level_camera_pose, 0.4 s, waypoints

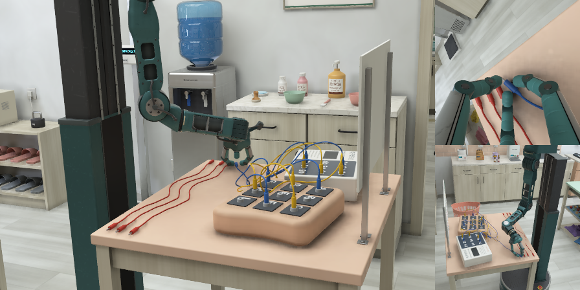R 47 529 1893, 1 82 57, -1 57 -82, 21, tips 0 -19 153, 16 9 153, -16 9 153. Base. Camera 552, -1 24 97, 100 4 0
R512632723501582557499557418021t500500500i500500500m500500500 B500500500

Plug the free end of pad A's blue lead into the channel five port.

R516633723513571569487570430021
